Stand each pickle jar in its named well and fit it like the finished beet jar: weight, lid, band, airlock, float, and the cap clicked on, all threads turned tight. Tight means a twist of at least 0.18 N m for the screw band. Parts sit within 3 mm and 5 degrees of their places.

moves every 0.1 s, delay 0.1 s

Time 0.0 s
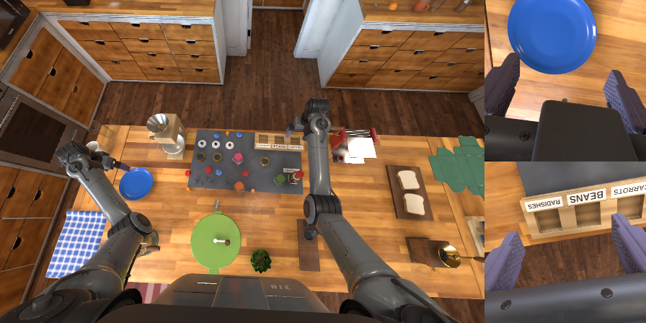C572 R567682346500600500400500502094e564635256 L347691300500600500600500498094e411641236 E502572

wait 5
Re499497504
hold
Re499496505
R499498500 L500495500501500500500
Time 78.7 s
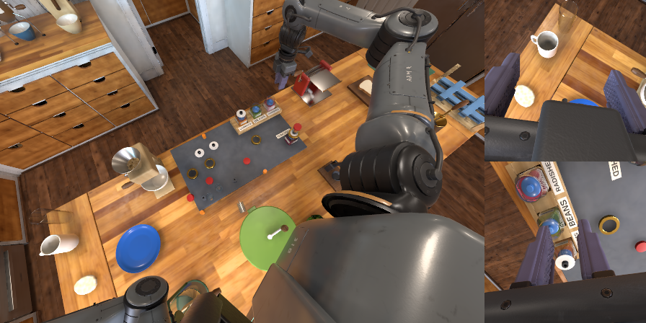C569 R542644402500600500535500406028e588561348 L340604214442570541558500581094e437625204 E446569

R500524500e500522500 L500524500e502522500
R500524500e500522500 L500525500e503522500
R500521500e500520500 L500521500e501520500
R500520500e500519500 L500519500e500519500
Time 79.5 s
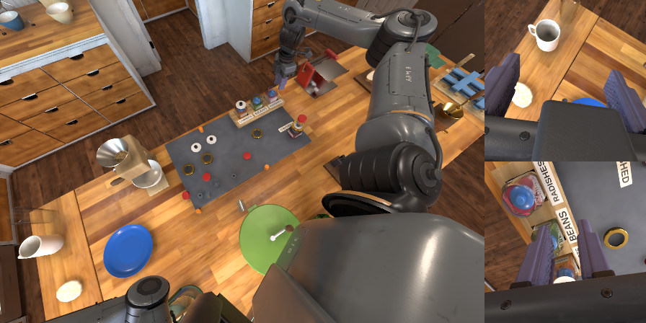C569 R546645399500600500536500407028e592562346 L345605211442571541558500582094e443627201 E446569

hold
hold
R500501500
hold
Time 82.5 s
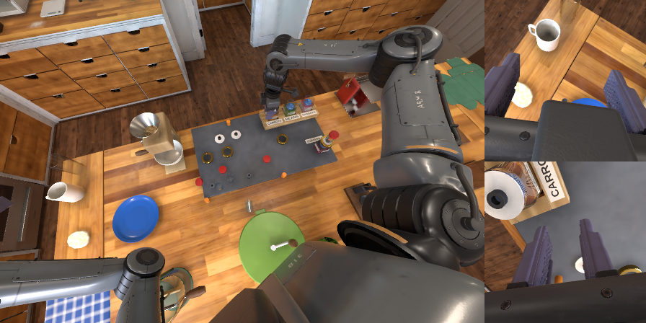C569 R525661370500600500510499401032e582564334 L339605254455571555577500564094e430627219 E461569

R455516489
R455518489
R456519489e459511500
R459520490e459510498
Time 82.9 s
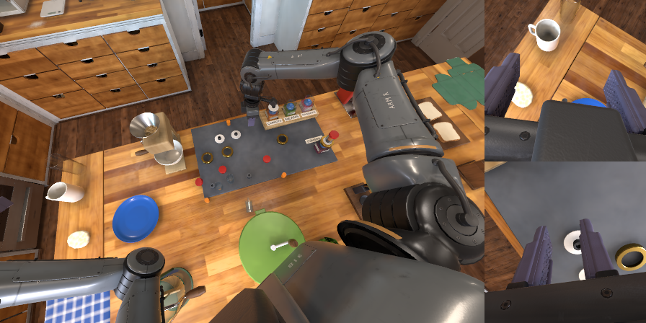C569 R505668365500600500510499401032e564569336 L339605254455571555577500564094e430627219 E461569

R465521492
R477519495
R489514498
R497507500
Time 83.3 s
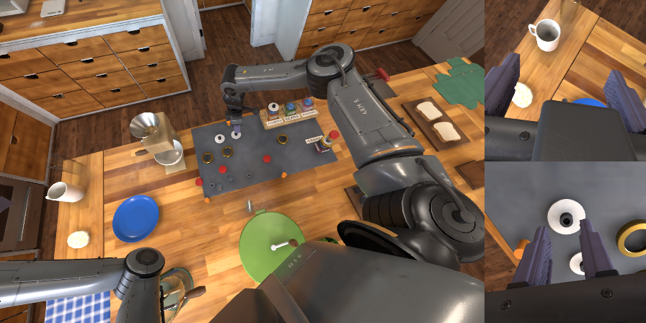C569 R489678361500600499510499401032e548575334 L339605254455571555577500564094e430627219 E461569

R499502500
hold
hold
R501504500
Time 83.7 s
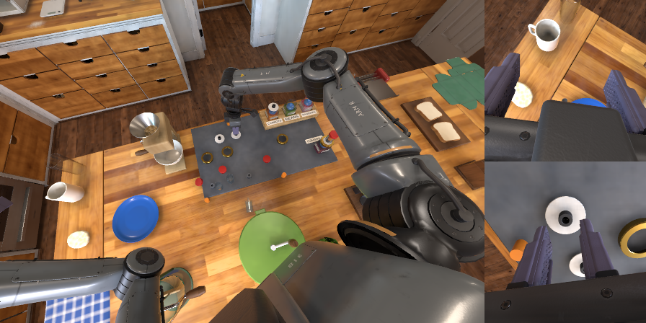C569 R488679361500600500510500401032e547575334 L339605254455571555577500564094e430627219 E461569

R501510500
R500517499
R500521499
R500518500
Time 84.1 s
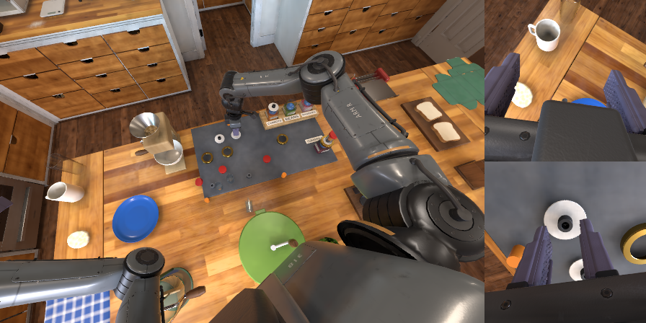C569 R489683361500600500510500400032e546578333 L339605254455571555577500564094e430627219 E461569

R500512501
R500506500
hold
hold
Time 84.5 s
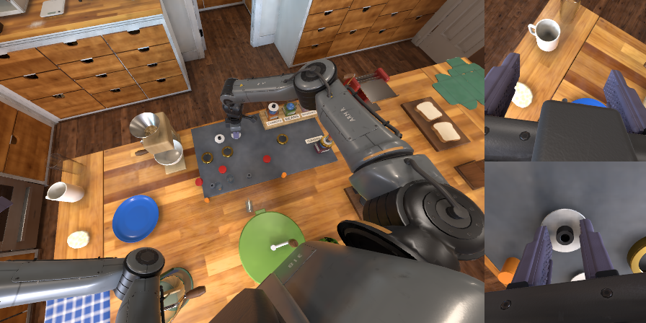C569 R489689361500600500510499401032e545581333 L339605254455571555577500564094e430627219 E461569

R500500501501500500480
hold
R500500500500500500500
hold
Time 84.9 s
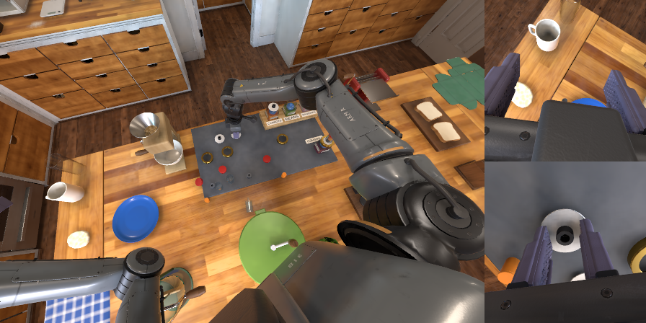C569 R489689361500600500510500401032e545581333 L339605254455571555577500564094e430627219 E461569

hold
hold
hold
hold
R500498500500500500494
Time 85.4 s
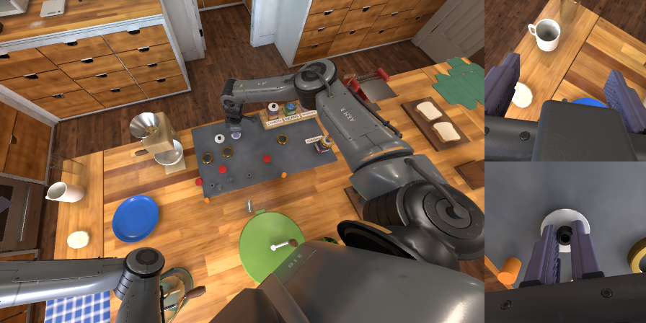C569 R489689361500600500510500401017e545581333 L339605254455571555577500564094e430627219 E461569

R500492500
R501484501
R505471503
R511460505e518475506
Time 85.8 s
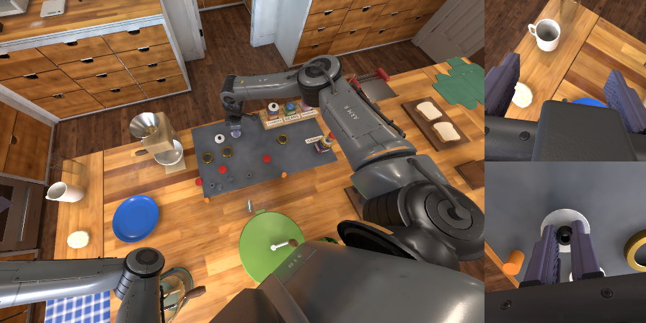C569 R489684361500600500510500401016e546579333 L339605254455571555577500564094e430627219 E461569

R519458509e523473506
R528461512e530476505
R536468515e535481504
R541474518e535484501
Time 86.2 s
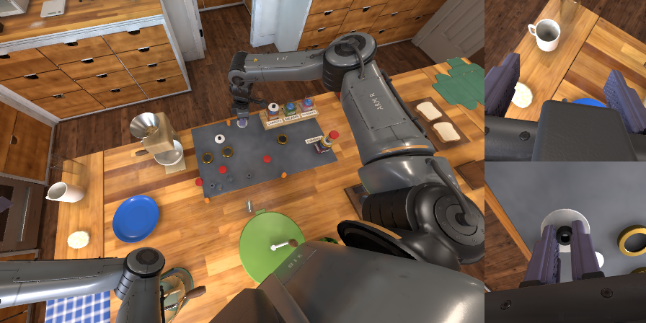C569 R499666366500600501510501401016e557568336 L339605254455571555577500564094e430627219 E461569

R543480520
R544486521
R546490521
R547491521
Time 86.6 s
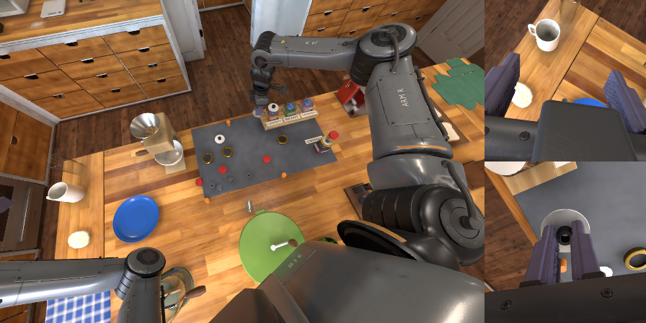C569 R518659375500600500510500401016e573564335 L339605254455571555577500564094e430628219 E461569

R547493521
R547494522
R547494522e518496495
R547496521
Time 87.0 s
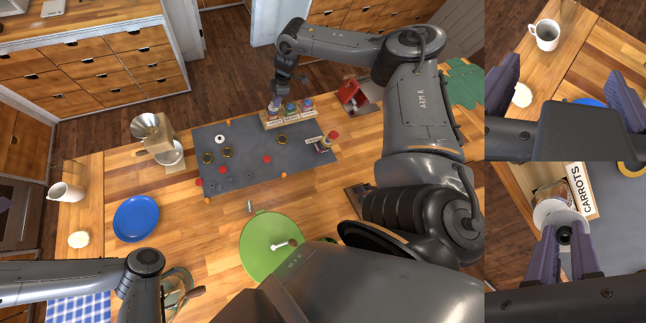C569 R540655384500600500510500401016e585563333 L339605254455570555577500564094e430628219 E461569

R545499521
R541503519
R528507513
R515509507
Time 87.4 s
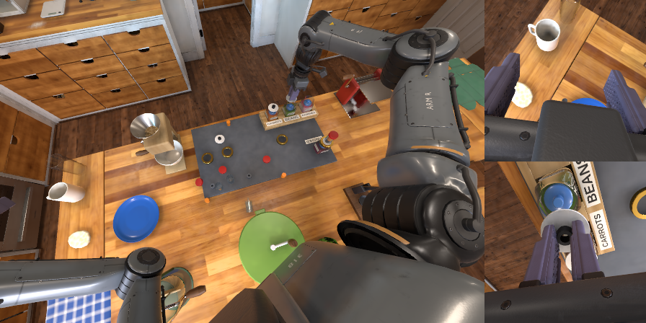C569 R558656393500600500510500401016e590563331 L339606254455571555577500564094e431628219 E461569

R505507502
hold
hold
hold
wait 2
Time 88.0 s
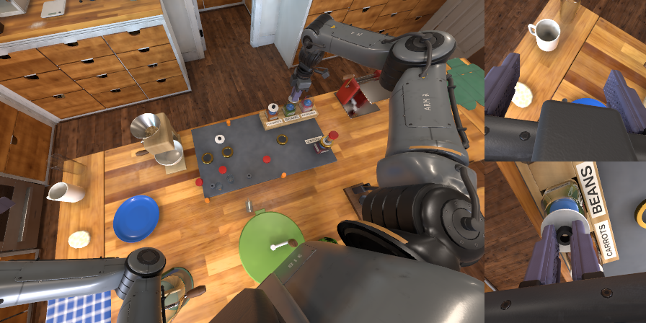C569 R561658394500600500510500401016e591565331 L339606254455571555577500564094e431628219 E461569

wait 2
R499506501
R499512501
R500516500
R500517500
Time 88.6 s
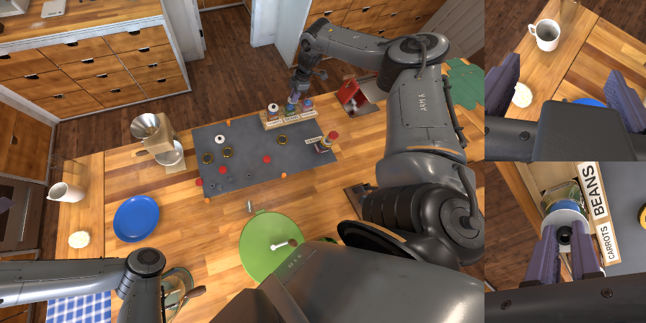C569 R560662394500600500510500401016e590566332 L339606254455570555577500564094e431628219 E461569

R500514500
R500510500
R500505500
hold
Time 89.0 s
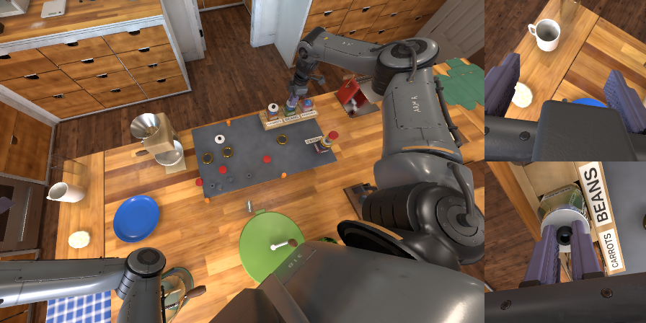C569 R560667394500600500510500401017e588569332 L339606254455571555577500564094e431628219 E461569

hold
R500502499500500500511
hold
hold
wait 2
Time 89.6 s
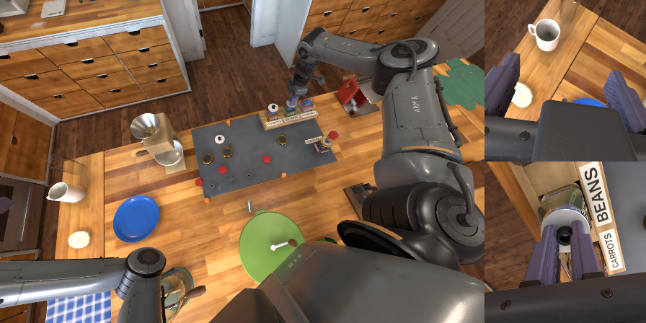C569 R560667394500600500510500401022e588569332 L339606254455571555577500564094e431628219 E461569

hold
R500496500
R500490500
R497483499500500500504
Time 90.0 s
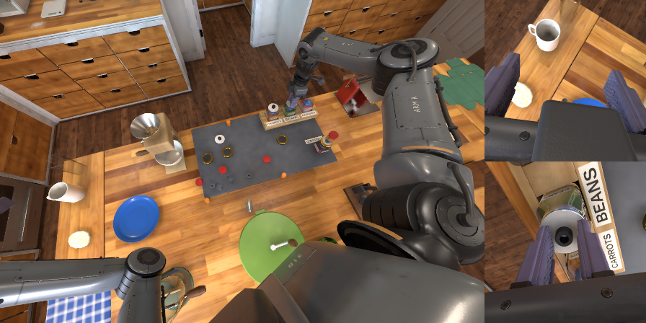C569 R560667394500600500510500401027e589569332 L339606254455571555577500564094e431628219 E461569

R492479497
R481481492e499489499
R467488486e494490501
R458495482
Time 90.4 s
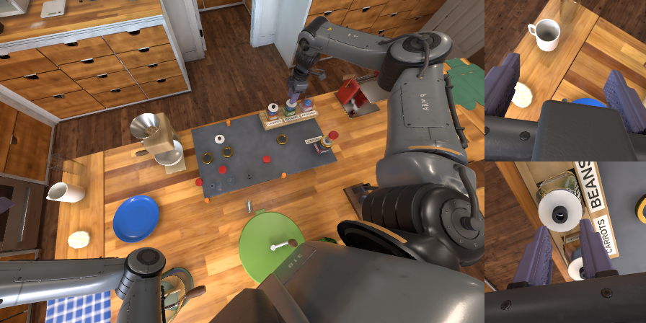C569 R556659392500600500510500401031e590564332 L339606254455570555577500564094e430628219 E461569

R454501481
R454506481
R454508481
R454509481
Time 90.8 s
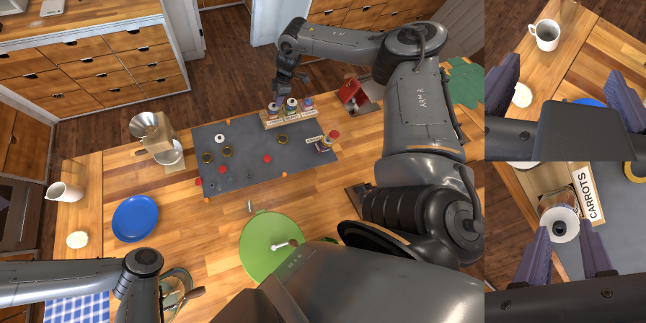C568 R538655386500600500511500401031e585561335 L342602255454570554577500564094e432626220 E461569

R455510481
R455510481e471504504
R455510481e468502503
R454510482
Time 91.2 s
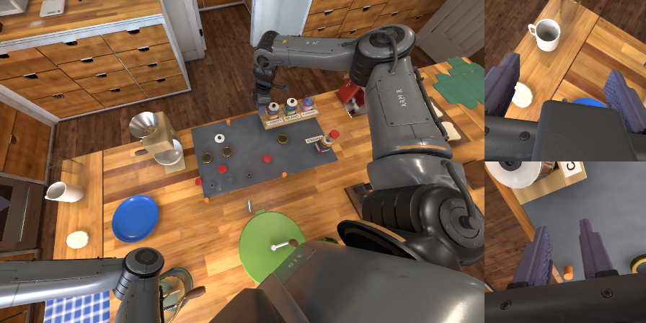C568 R518660377500600500511500401031e573563337 L342603254455571554577500564094e433626220 E461569

R455511481
R455510481
R455510481
R455511481
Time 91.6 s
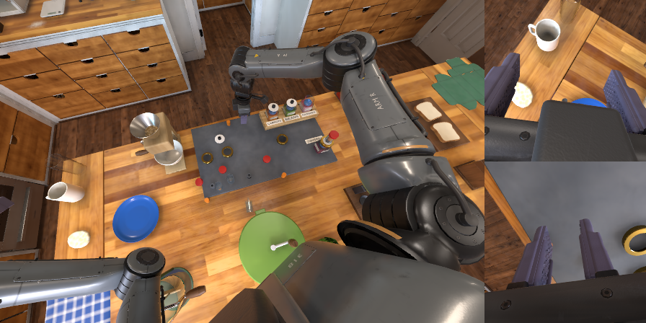C569 R496667367500600500510500401031e555569335 L339605254455571555577500564094e430628219 E461569

R455513482
R458515482
R461517483e462510486
R470517488
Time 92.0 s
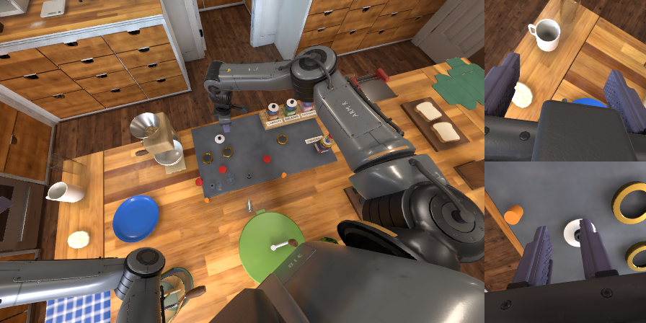C569 R476673359500600500510500401031e537574331 L339605254455570555577500564094e430628219 E461569

R482515493
R493510497
R498504499
R500501501
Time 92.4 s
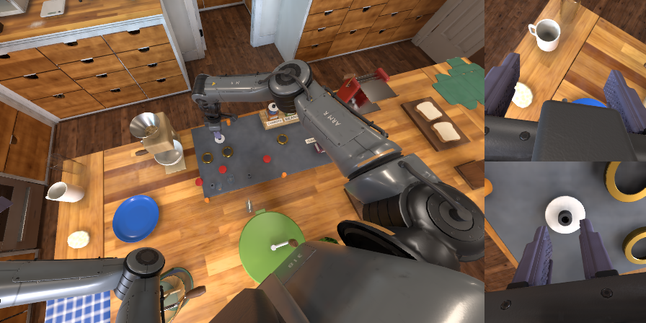C569 R467679355500600500510500401031e527578327 L339605254455571555577500564094e430627219 E461569

hold
hold
hold
R500504500
R501510500
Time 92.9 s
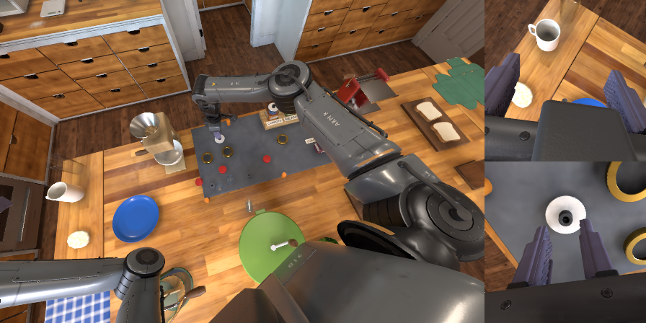C569 R467679355500600500510500401031e527578327 L339605254455571555577500564094e430627219 E461569

R501517499
R500521499
R500518500
R500513500
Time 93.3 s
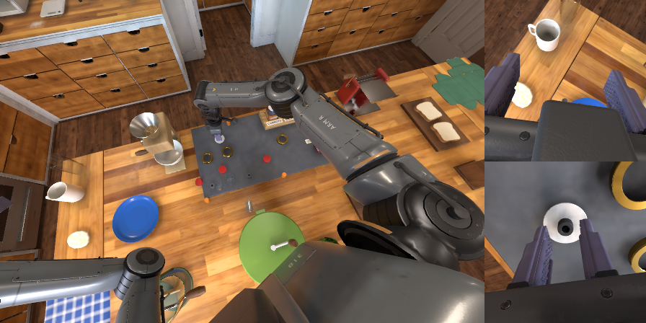C569 R467686355500600500510500401031e525582325 L339605254455571555577500564094e430627219 E461569

R500506500
hold
R500500501500500500480
hold
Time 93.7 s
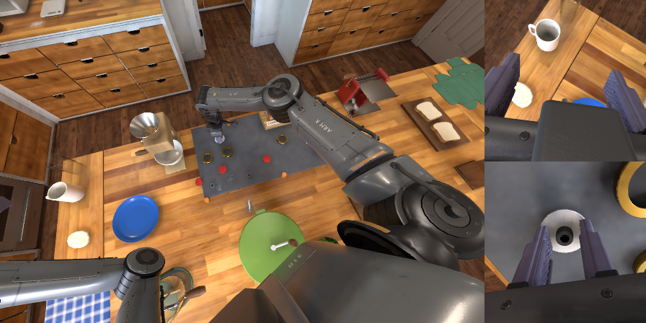C569 R467689355500600500510500401031e525585324 L339605254455571555577500564094e430627219 E461569

hold
hold
hold
hold
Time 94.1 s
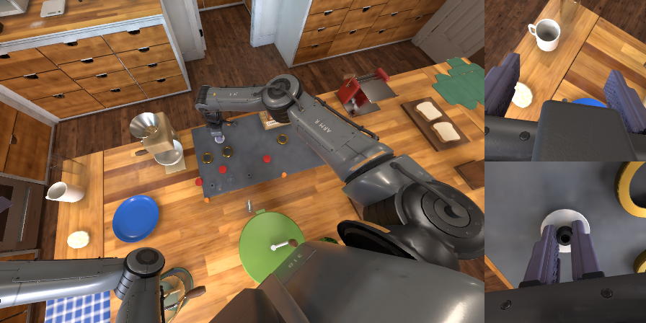C569 R467689355500600500510500401017e524585324 L339605254455571555577500564094e430627219 E461569

R500498500500500500494
R500492500
R501484500
R507472503
R515463506
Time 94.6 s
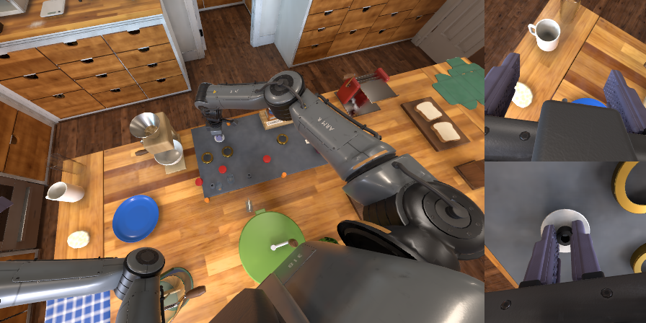C569 R467686355500600500510500401016e526582326 L339605254455571555577500564094e430627219 E461569

R526462511
R535467513e537475516
R541474515e540479513
R544480517e541485510
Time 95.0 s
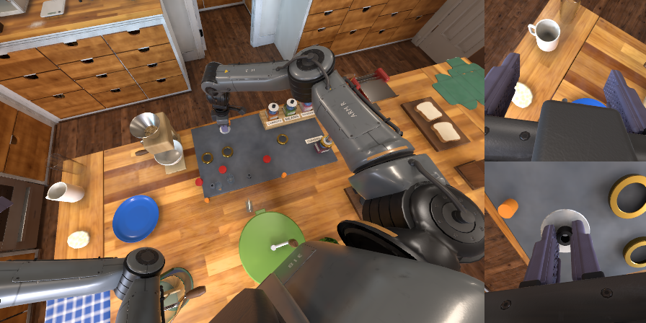C569 R478670359500600500510500401016e540571332 L339605254455570555577500564094e430627219 E461569

R546485518e541487508
R547488518
R547490518
R547492519
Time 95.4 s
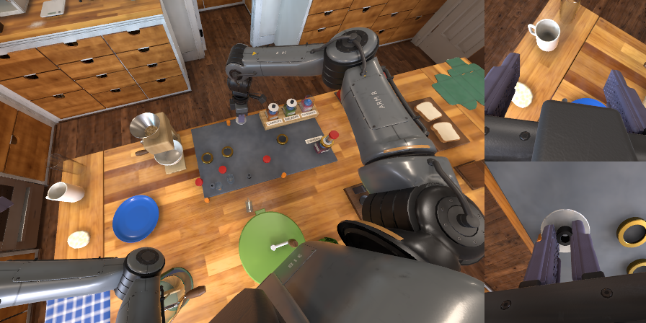C569 R498663367500600500510500401016e559566336 L339605254455570555577500564094e430627219 E461569

R547492519
R548492519
R548492519
R547492519
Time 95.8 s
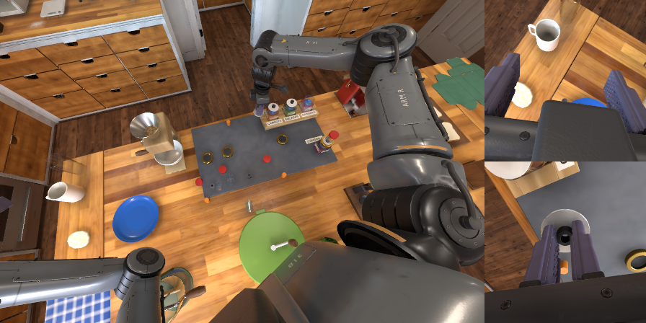C569 R520659376500600500510500401016e575564335 L339605254455570555577500564094e430627219 E461569

R547492519e527494494
R548491518e525493493
R548491519
R548492519
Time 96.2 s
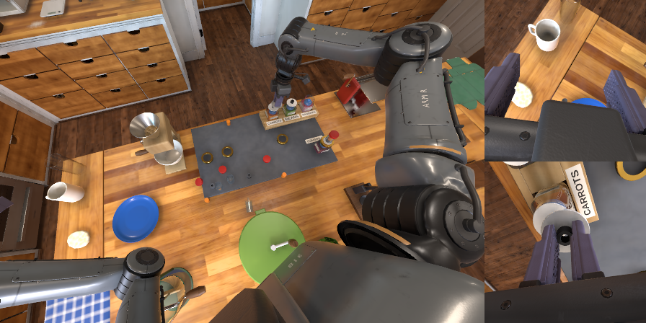C569 R541655384500600500510500401016e587562332 L339605254455570555577500564094e430628219 E461569

R547493519
R548494519
R548496519
R547498519
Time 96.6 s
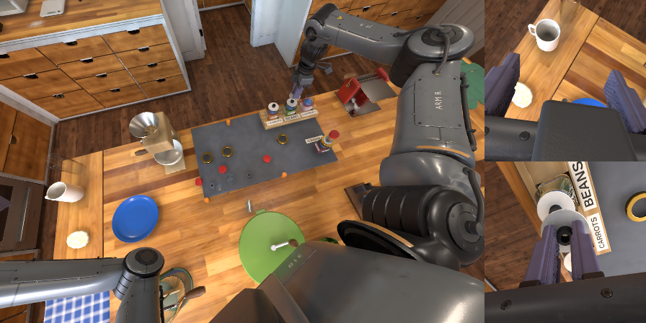C569 R565651394500600500510500401016e595561330 L339604254455570555577500564094e430627219 E461569

R543505517
R538511515e493504503
R525514510
R510513505
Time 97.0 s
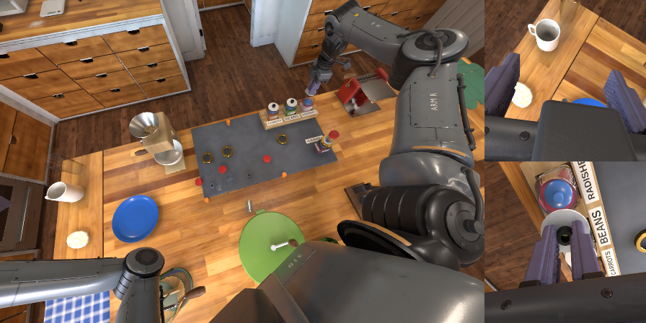C569 R582653400500600499510499401016e593563330 L339604254455571555577500564094e430627219 E461569

R503509501
hold
R500500500
R500500500
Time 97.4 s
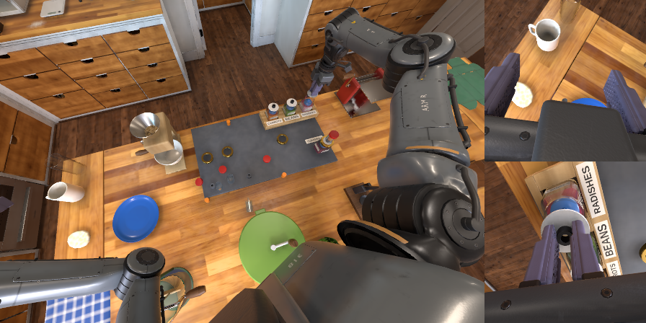C569 R585657401500600500510500401016e592566331 L339605254455571555577500564094e430627219 E461569

R500501500
R500506500
R500512501
R499516501
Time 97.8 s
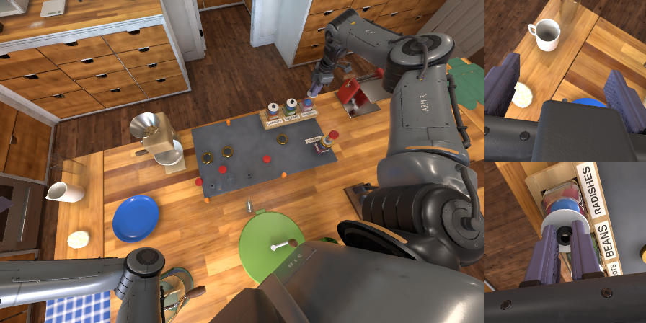C569 R585658401500600500510500401016e592566331 L339605254455570555577500564094e430627219 E461569

R499517500
R500514500
R501510500
R501505500
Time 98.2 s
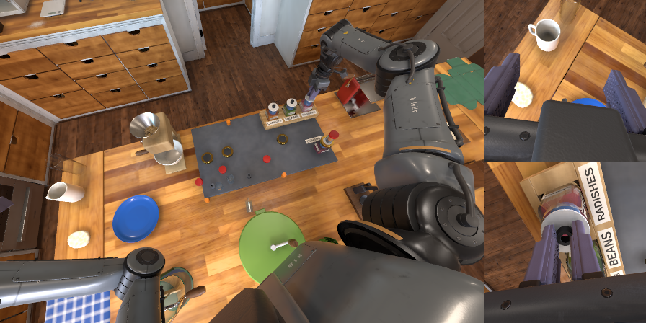C569 R585665401500600500510500401016e590570332 L339605254455571555577500564094e430627219 E461569

R500502500
hold
hold
L497493501
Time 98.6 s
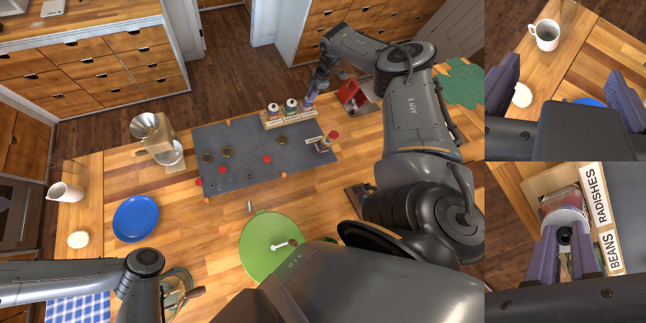C569 R585666402500600500510500401016e590570332 L339605254455571555577500564094e430628219 E461569

L493485503
L486473507
L481464510e469475500
L478457511e464469498
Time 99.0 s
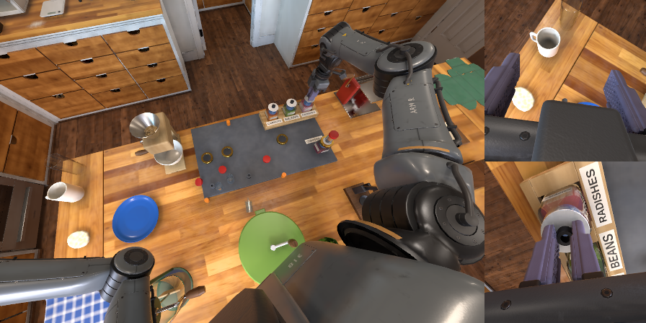C569 R585666402500600500510500401016e589570332 L334596257455571555577500564094e425623220 E461569

L477455511e467464500
L478456510e471460503
L480460509
L485471507
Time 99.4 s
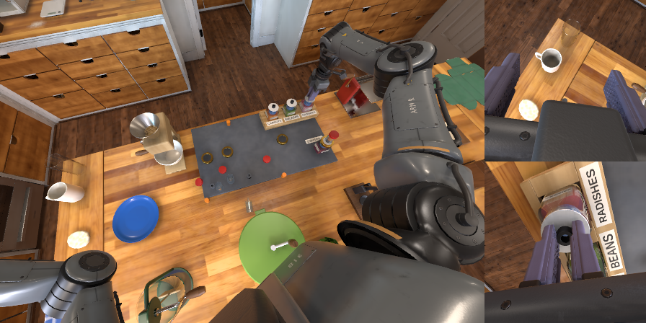C569 R585666402500600500510500401016e590570332 L324575262455571555577500563094e408603220 E461569

L491482505
L496491502
hold
hold
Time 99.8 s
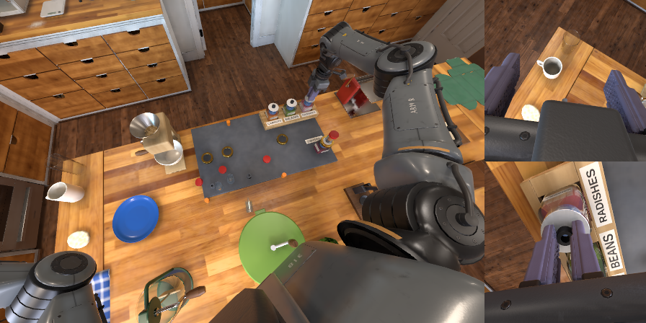C569 R585666402500600500510500401016e590570332 L321570263455571555577500564094e405598221 E461569

hold
R500502499500500500511
hold
hold
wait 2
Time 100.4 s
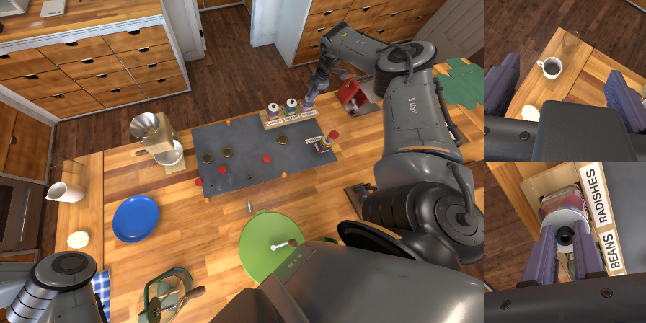C569 R585667401500600500510500401027e590570332 L321570263455570555577500564094e405598221 E461569

hold
R500497500
R500490500
R497483498500497500540
R492478495500492500540
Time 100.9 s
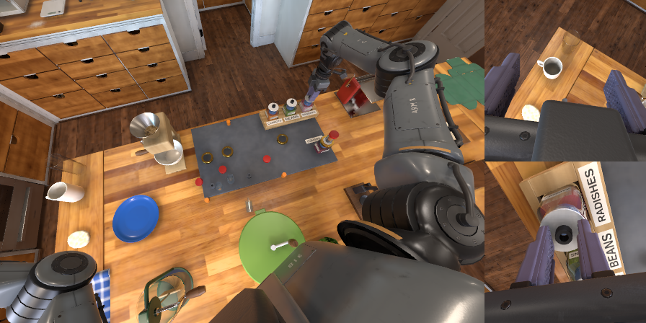C569 R585665401500600500510500401027e590569332 L321570263455571555577500564094e405598221 E461569

R481480489500483500540
R468487481500471500540
R460495475500463500540
R459500474499460500534
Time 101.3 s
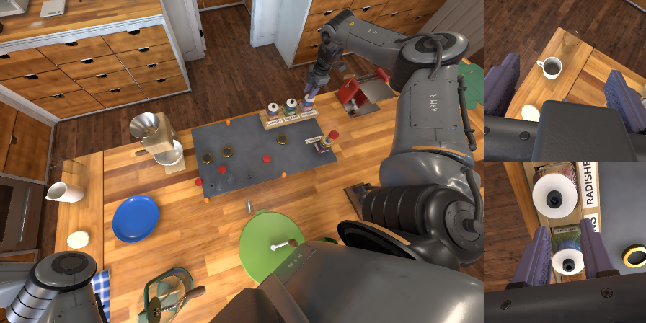C569 R576657396500600500537500407040e596564329 L321570263455570555577500564094e405598221 E461569

R458504474499459500500
R457506474500459500500
R457508473500460500500
R457509473499460501500e486494505
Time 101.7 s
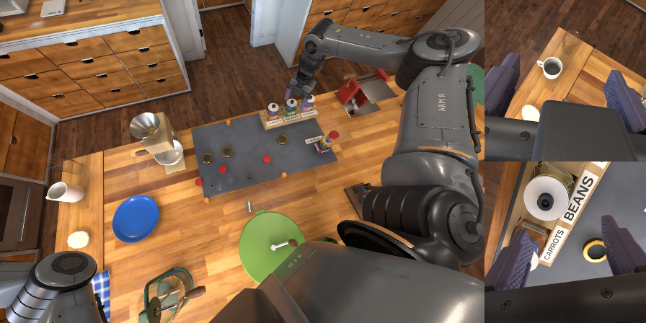C569 R555658383501600501588500453074e596562329 L321570263455571555577500564094e405598221 E461569

R458509474499460501500e483496506
R458508475500460500500e485504506
R458509474500460500500e480503507
R458508474500460500500
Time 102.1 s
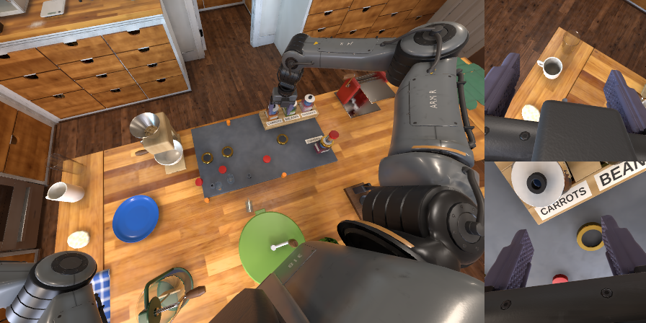C569 R538662373500600500600500506074e590561331 L321570263455571555577500564094e405598221 E461569

R458508474500460500500
R458509474499460500500
R458509474499460501500
R458508474500460501500e465495503
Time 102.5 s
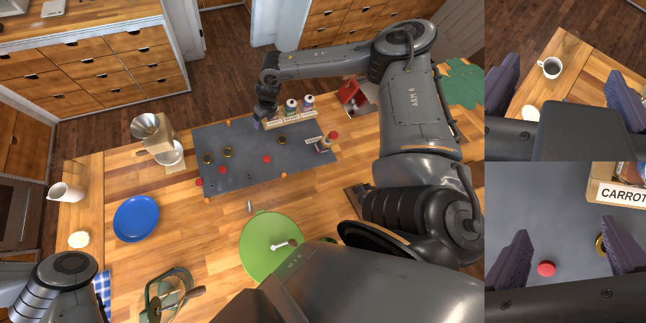C569 R519666361501600500577499564074e578562334 L321571263455571555577500564094e406599221 E461569

R458508474500460500500e461495502
R458508475500460500500e463506501
R458510474500460500500e464509500
R459512474500461500500
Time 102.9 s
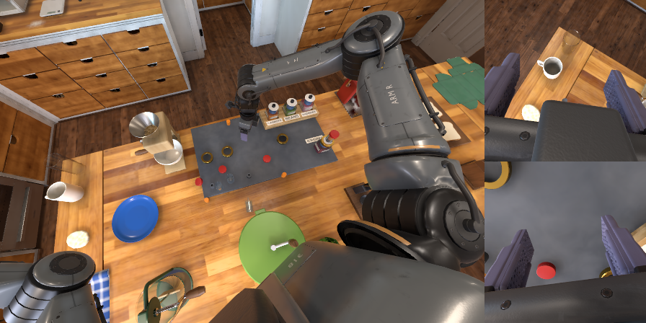C569 R500668350500600500525500597074e562560335 L321569263455570555577500564094e405597221 E461569

R460513476500462501500
R463516477499464500500
R472516482500473500500
R483515490500484501500
